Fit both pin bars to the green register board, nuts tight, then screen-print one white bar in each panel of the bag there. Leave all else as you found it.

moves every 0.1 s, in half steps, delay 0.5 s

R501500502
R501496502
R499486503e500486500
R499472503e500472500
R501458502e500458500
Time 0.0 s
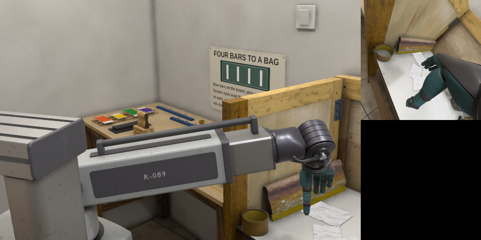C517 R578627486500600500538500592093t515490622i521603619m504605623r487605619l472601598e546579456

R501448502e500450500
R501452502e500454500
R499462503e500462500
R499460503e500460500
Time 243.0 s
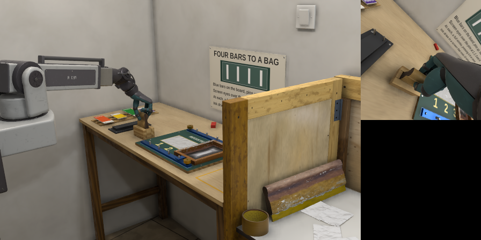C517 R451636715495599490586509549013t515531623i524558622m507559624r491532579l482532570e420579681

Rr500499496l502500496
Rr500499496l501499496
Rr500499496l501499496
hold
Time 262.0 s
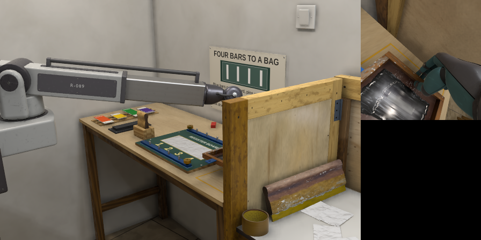C517 R559642593488598519563522426010t516534622i524559622m507558623r492528564l483531556e520583599

R499518502500500500500
hold
hold
hold
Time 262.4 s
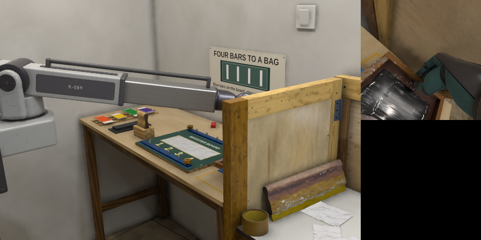C517 R568647581489598518565521427010t515534622i524559622m507558623r492528564l483531556e528589588

R502498501499504502500
R502500501498508503500
R501502503497506505500
R501506503498504503500t499522491i499494499
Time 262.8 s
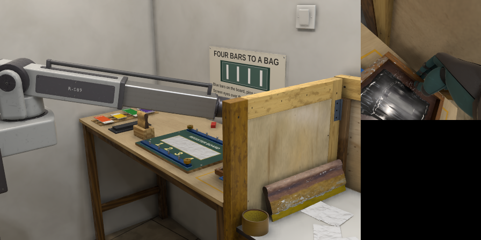C517 R568651581489598518565520427010t515534622i524559622m507558623r492528564l483531556e528592588

R500510500
R500512500
R500514500
R500512500
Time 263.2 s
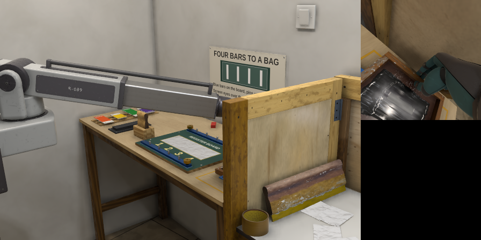C517 R568651581489598517563520425010t515534622i524559622m507558623r492528564l483531556e529591589

R500506500
hold
hold
Rt500517493i500497499m499489495
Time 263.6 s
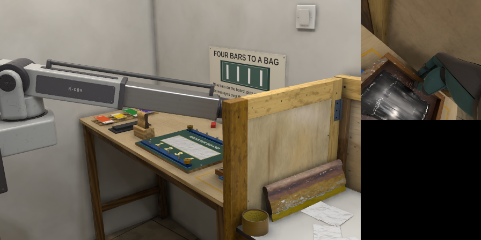C517 R568653581488598516561520424010t515534622i523559622m507558623r492528564l483531556e530593590

Rt500506498i500499500m500496499r500500499
R502498501t500499500i500501500m500501500r500500501
Rr499500500
Ri500501500m500501499r500500499
R499498502t500500499i500501500r500500499
Rt500498500i500503501m500503500
Rt500494500i500507501m500508500r500500503l500500504
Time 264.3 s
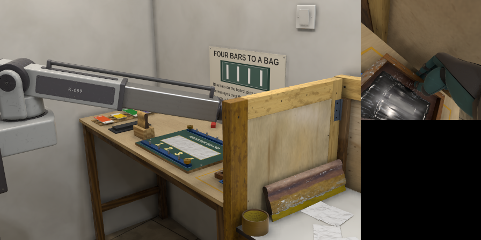C517 R568655581488598517561520424011t515532622i523559622m507559623r492528564l483531556e530595590

Rt500493500i500508500m499509500
R500486500t501500500i500502500m499502500r499502509l500500509
R497452501t501500500i500502500m500502500
R490424501t500497500i500504500m500504500r499501504l500501508
R476418501t500492500i500509500m500508500r500501503l500501506
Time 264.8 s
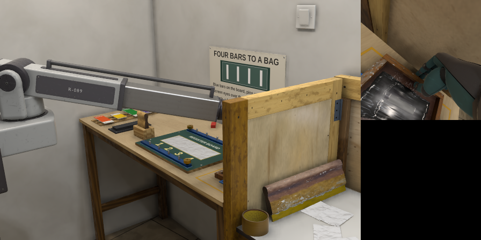C517 R568654581488598517561521424016t514530622i523562623m507562623r492528565l483531557e530595590

R462422500t500490500i500511500m500510500r500501503
R448428500t500491500i500509500m500509500r500501503
R439430499l500501502
R439432499
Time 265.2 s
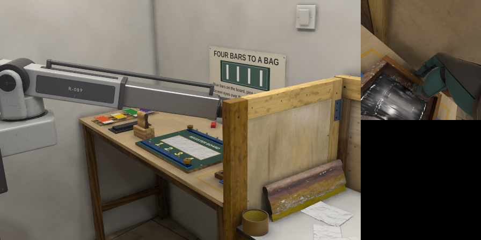C517 R568650581488598517561520424024t515527622i523566623m506567623r492530573l483531564e529591590

R449444498
R474470500
R492492502
hold
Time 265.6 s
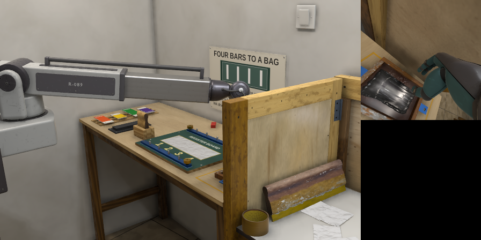C517 R558631581488598517561520424047t515517622i523578623m506579623r491531578l482532570e518573590

hold
hold
hold
hold
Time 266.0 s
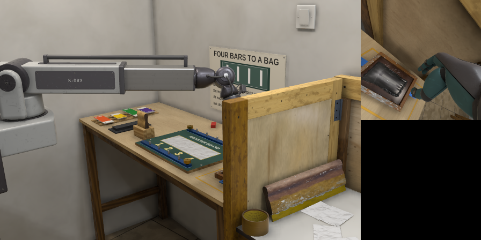C517 R549622580488598517562520424050t515515622i523580623m506580623r491531579l482532570e511566590

hold
hold
hold
hold
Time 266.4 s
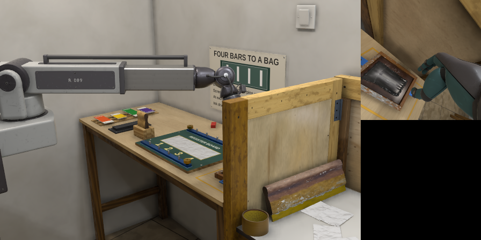C517 R549622581488598517561521424050t515515622i523580623m506580623r491531579l482532570e511566590

hold
hold
hold
hold
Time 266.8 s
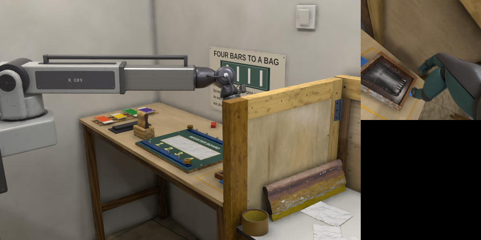C517 R549622581488598517561521424050t515515622i523580623m506580623r491531579l482532570e511566590

hold
hold
hold
hold
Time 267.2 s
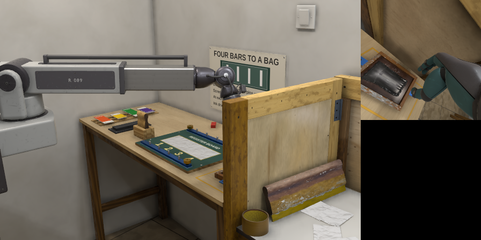C517 R549622581488598517561521424050t515515622i523580623m506580623r491531579l482532570e511566590

done
